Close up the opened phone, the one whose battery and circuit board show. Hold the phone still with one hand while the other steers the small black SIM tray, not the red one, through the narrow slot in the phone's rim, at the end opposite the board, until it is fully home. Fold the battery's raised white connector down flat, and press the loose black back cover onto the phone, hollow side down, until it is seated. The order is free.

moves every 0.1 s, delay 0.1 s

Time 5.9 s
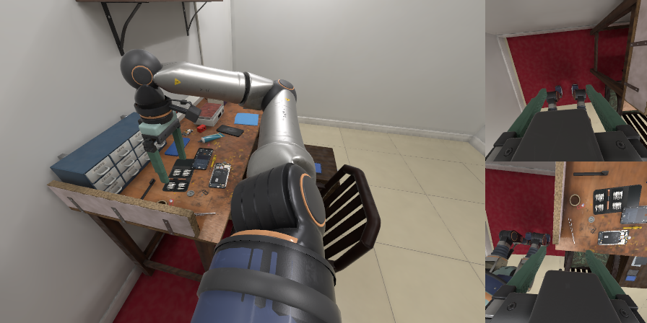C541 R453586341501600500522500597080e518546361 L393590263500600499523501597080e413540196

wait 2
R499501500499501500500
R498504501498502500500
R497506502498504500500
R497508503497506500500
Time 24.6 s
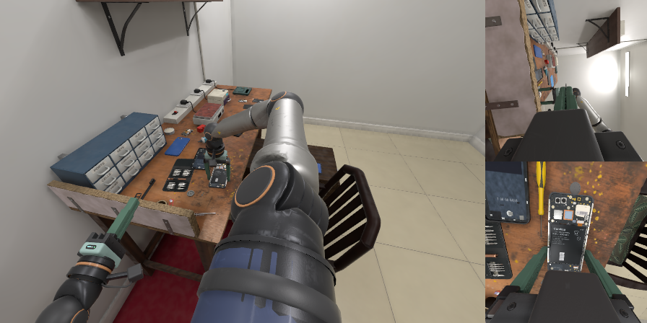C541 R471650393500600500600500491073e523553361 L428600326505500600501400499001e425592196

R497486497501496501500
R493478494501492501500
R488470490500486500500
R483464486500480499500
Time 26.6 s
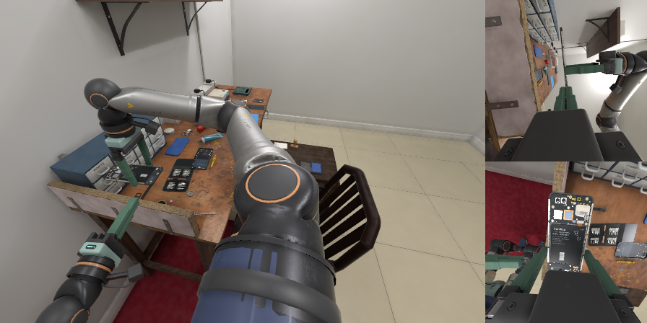C541 R422600349500600500510500600073e490558359 L428600326505500600501400500001e425592196

R497499489
R499500494
R500500497
hold
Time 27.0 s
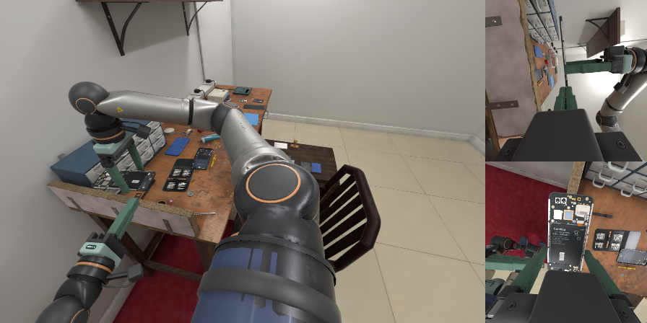C541 R420600343500600500505500600073e487559358 L428600326505500600501400500001e425592196

hold
hold
L500500501
L500500503
L500500504
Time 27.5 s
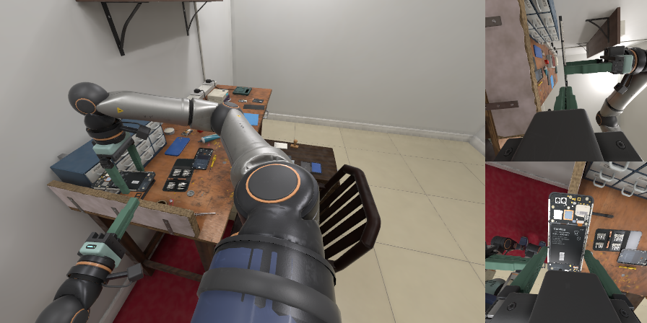C541 R420600343500600500506500600073e487559358 L428600327505500600501400499001e425592196

L500500504
L500500503
L500499501
L500498501
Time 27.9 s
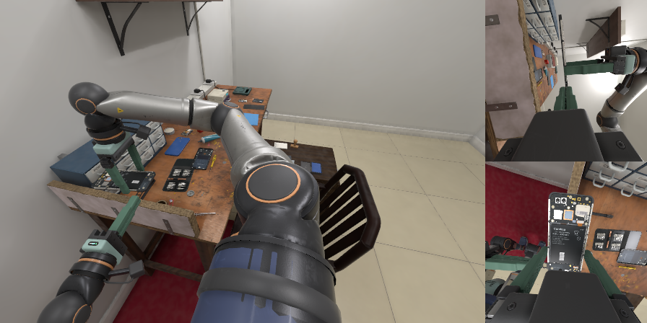C541 R420600343500600500505500600073e487559358 L428600328505500600501400500001e425591197

hold
L500498501
hold
hold
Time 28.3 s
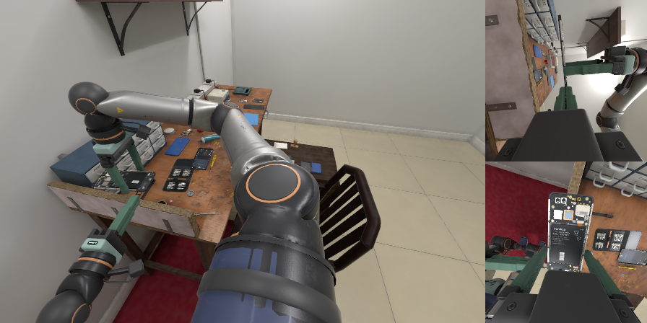C541 R420600343500600500506500600073e487559358 L428600328505500600501400500001e425591197

hold
L500500501
L500501502
hold
hold
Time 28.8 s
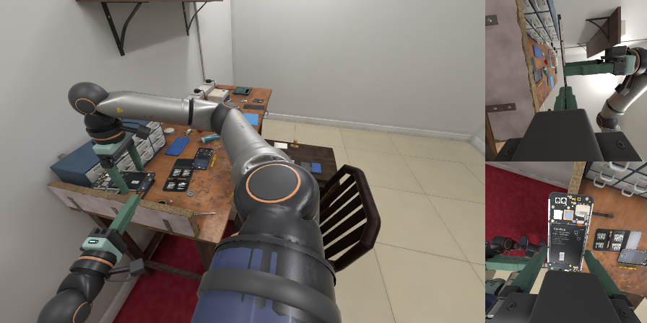C541 R420600343500600500506500600073e487559358 L428600329505500600501400499001e425591198

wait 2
L498500500
L497500500
hold
L499499501
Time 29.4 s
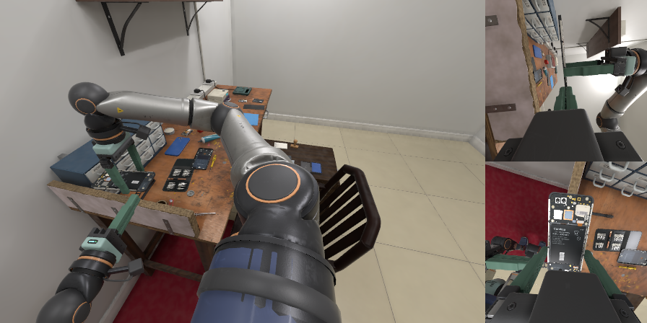C541 R420600343499600500506500600073e487559358 L427600329505499600501400499001e424590198

L500500502
L500500504
L501500505
L501500505
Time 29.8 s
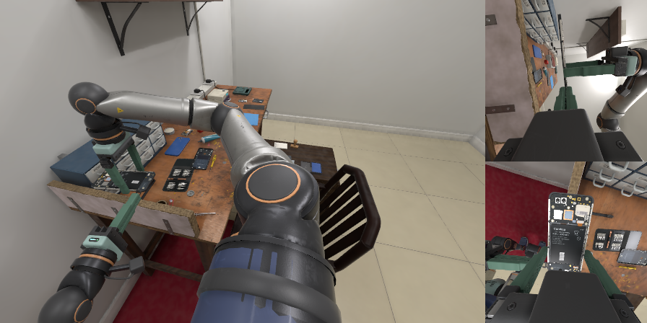C541 R420600343500600500506500600073e487559358 L428600330505500600501400499001e424589199

L501500504
L501500504
L501500504
hold
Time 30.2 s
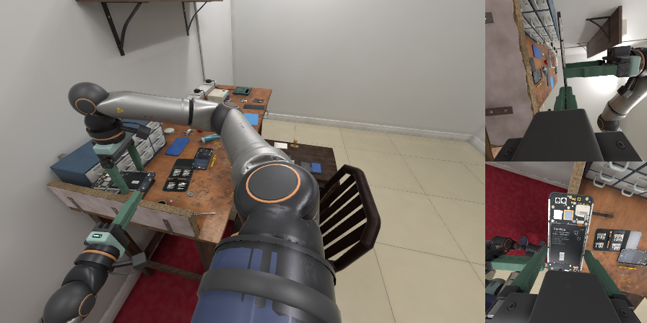C541 R420600343500600500506500600073e487559358 L428600332505500600501400499001e425589201

L500500501
hold
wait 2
L500500500500500500511
hold
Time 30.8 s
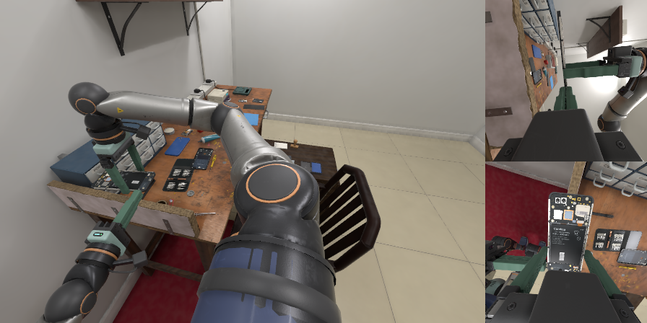C541 R420600343500600500506500600073e487559358 L428600332505500600501400500001e425588202

hold
hold
hold
hold
L500500496
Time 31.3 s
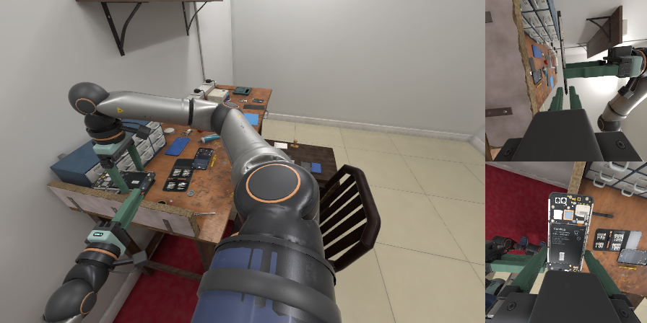C541 R420600343500600500506500600073e487559358 L428600332505500600501400500012e425588202

L500500492
L499501492
L500503494
L500506497
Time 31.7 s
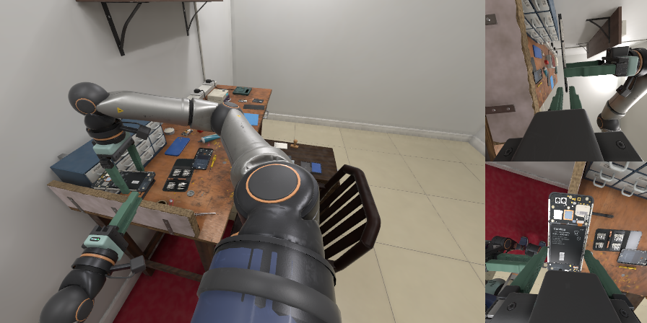C541 R420600343500600500506500600073e487559358 L428600330505500600501400500012e425590200

L500507500
L500504504
L501501506
L501500507
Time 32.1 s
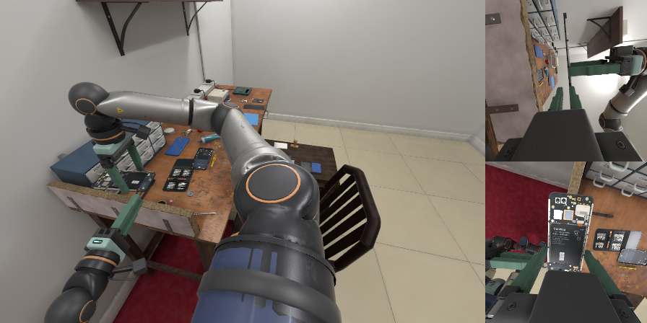C541 R420600343500600500506500600073e487559358 L428602330505500600501400499012e425590200

L501500507
L500500506
L500500505
L500500504
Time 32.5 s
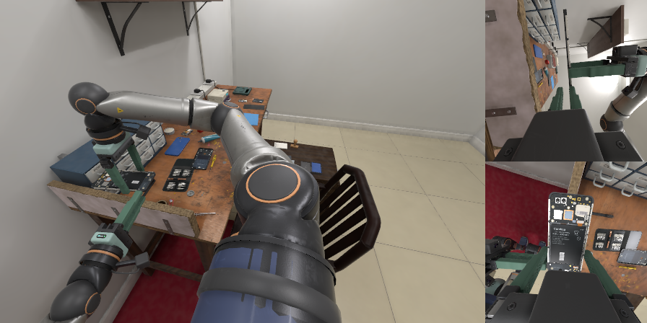C541 R420600343500600500506500600073e487559358 L428602333505499600501400499012e425588203

L500500503
hold
L501500502
R500499499499500500500
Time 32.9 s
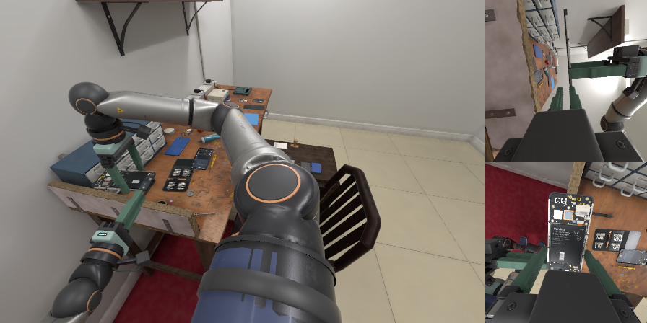C541 R420600344500600501505499600073e487559358 L428603334505499600501400499012e425587204

hold
hold
R500499501 L500499499500500500514
R501499505 L500500496
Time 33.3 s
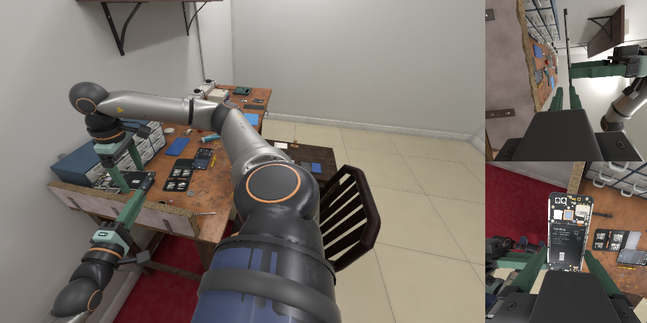C541 R420600344500600500505500600073e487559358 L428602334505499600501400499015e425588204

R506500513500504500500 L499500491
R512501520500508500500 L499500488
R522503527500514500500 L499500486
R530504530500520500500 L499500486
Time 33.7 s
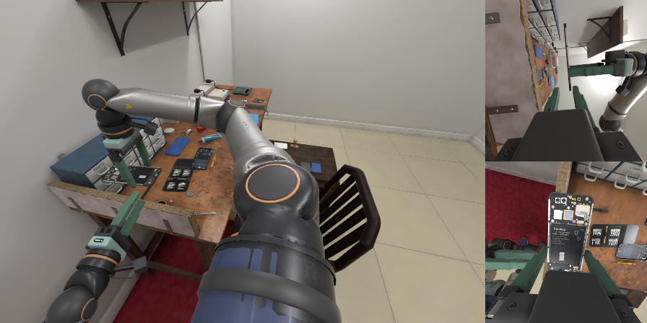C541 R425601352500600500517500599073e494558360 L428602329505499600501400499026e425590199

R537504532500524500500 L501498488
R540505532500527500500 L503496490
R541508531500527500500 L504495493
R539511531500528500500 L504494495
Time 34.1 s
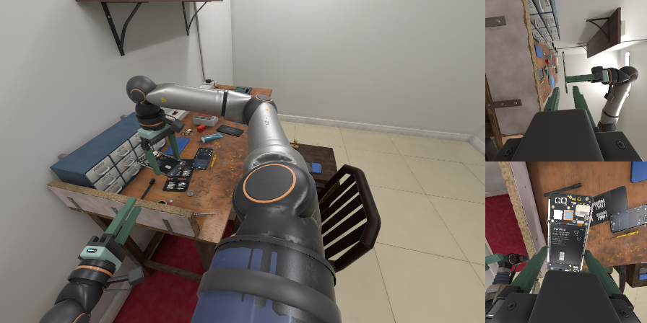C541 R440603364500600500549500587073e508556362 L428601325505499600501400499026e425593195

R536518528500528500500 L504495496499500500500
R532526525500527500500 L504496496
R528533522500527500500
R526538521500528500500
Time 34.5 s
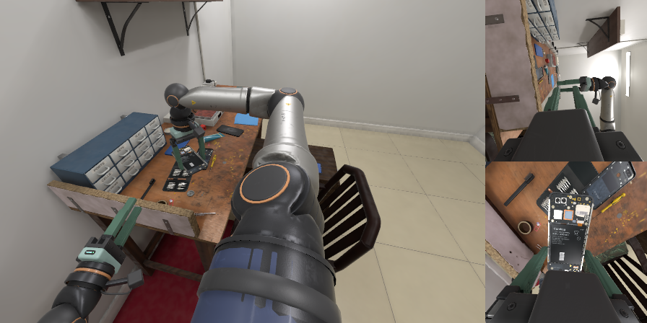C541 R456615378500600500583500555073e525550360 L430599323505501600501400500026e428598192

R524540519500527500500
R524541519500527500500
R525541519501527500500
R523539518501525501500
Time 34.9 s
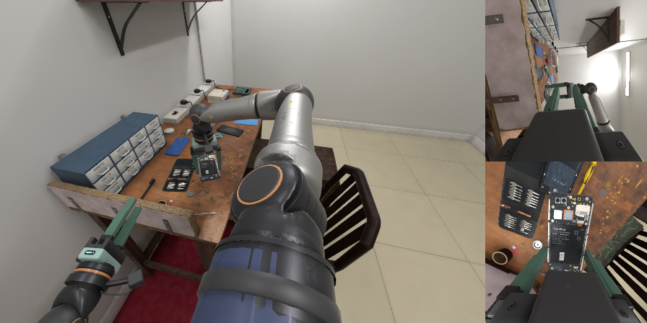C541 R466631385501600499598500521073e528548359 L430599323505500600501400500026e428598192

R518534515500520501500
R514530511500515500500
R508523506501509499500
R504516503501504500500
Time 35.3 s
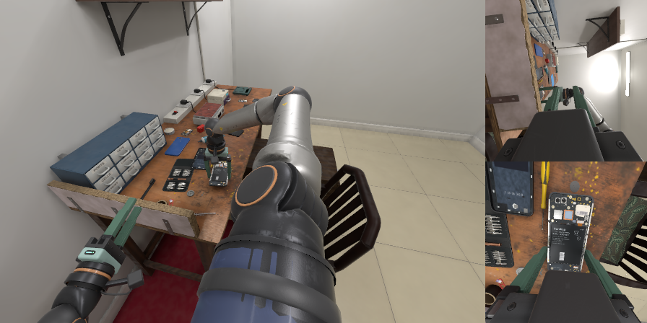C541 R473646391500600500600500493073e527550359 L430599323505500600501400500026e428598192

R501510501500501500500
R500506500
R500504500
R500503500
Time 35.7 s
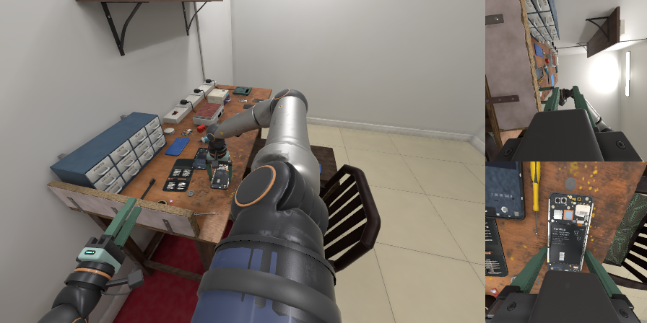C541 R474650391500600500600500491073e525551360 L430599323505500600501400500026e428598192

hold
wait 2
R500502500500500500510
R500501500
R501496500
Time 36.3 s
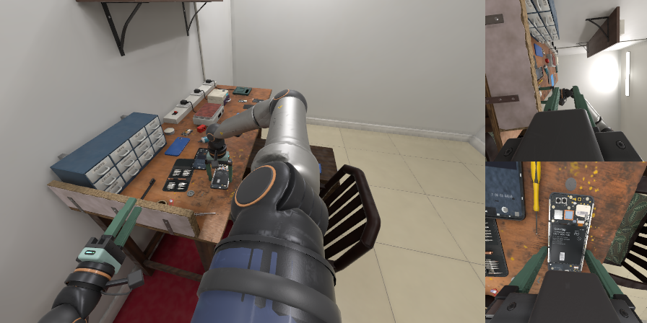C541 R473650392500600500600500491079e525552360 L430599323505500600501400500026e428598192

R502490499
R500485500
R500485500
R500491500
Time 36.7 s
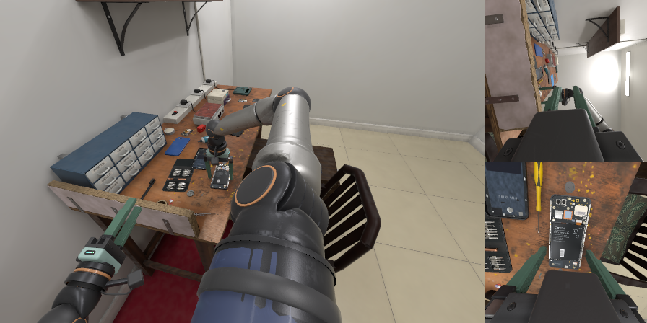C541 R474645391500600500600500491080e526550360 L430599323505500600501400500026e428598192

R500497500
hold
hold
R497499503501500500460
R492497507502500500460
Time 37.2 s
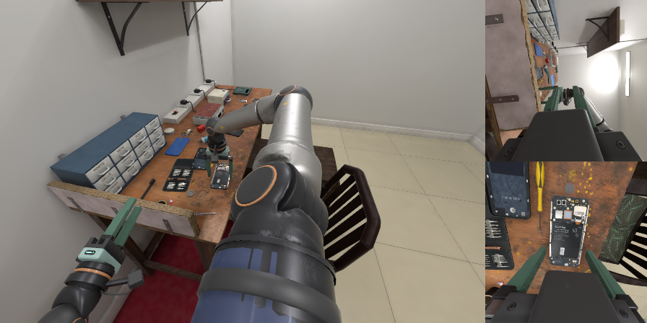C541 R474643392500600500600500491080e527549359 L430599323505500600501400500026e428598192

R484495512504500500460
R478493517506500500460
R472490521507500499460
R468489525508500499463
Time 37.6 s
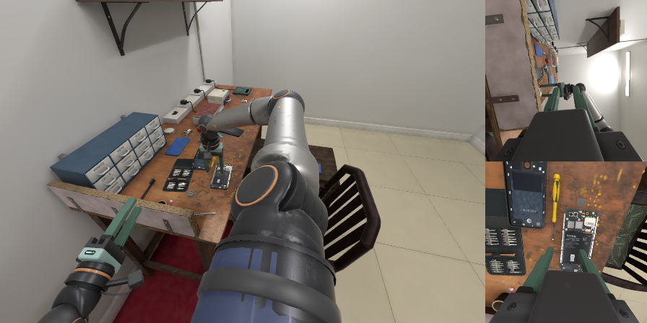C541 R466641397500600507600500491047e523552360 L430599323505500600501400500026e428598192

R467491526508500499500
R467492527509500499500e467515502
R466494527509500499500e463512500
R466497527509500500500
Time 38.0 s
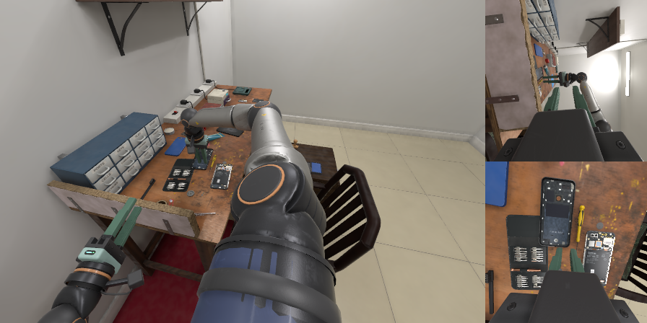C541 R451637409502598518600500491014e511559361 L430599323505500600501400500026e428598192

R470499524508499500500
R475499520507499499500
R481499515506500500500
R488499509504500500500
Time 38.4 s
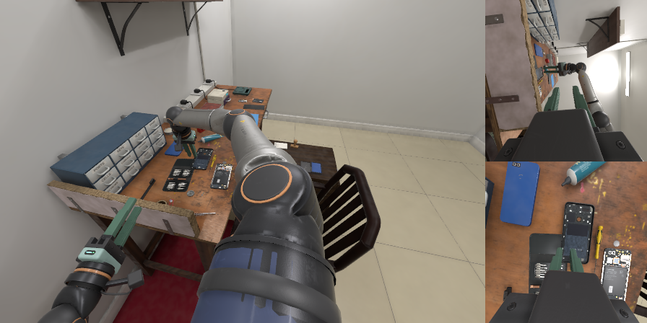C541 R439636418503596528600500492014e495564359 L430599323505500600501400500026e428598192

R495499505
hold
hold
hold
R500501500
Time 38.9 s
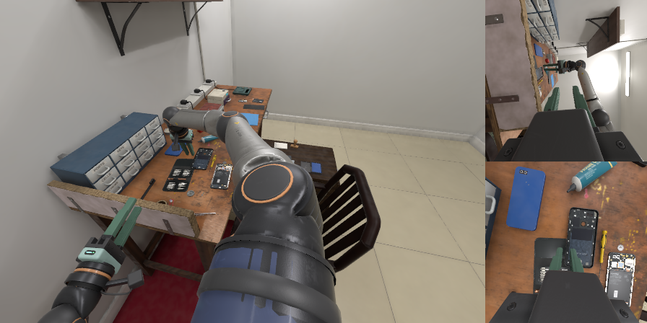C541 R437636420502595531600500492014e490565358 L430599323505500600501400500026e428598192

hold
R500503500
R500507500
R501513500499501501500
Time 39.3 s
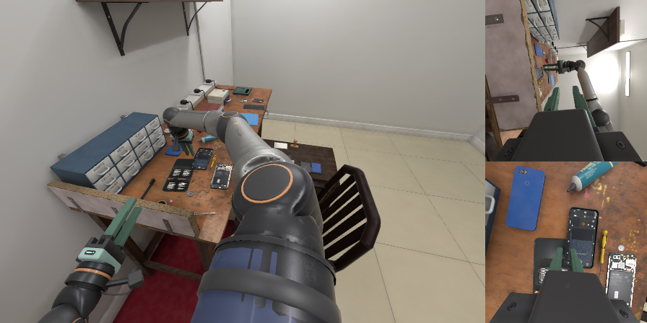C541 R437638420502595531600500492014e490565358 L430599323505500600501400500026e428598192

R501519501499501502500
R500520501
R500518500500500501500
R500513500
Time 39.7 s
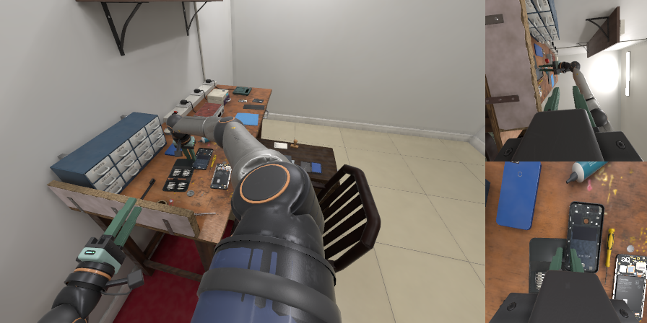C541 R437645420501595530600502491014e489568357 L430599323505500600501400500026e428598192

R500510500
R499507499
R500504500
R500503500
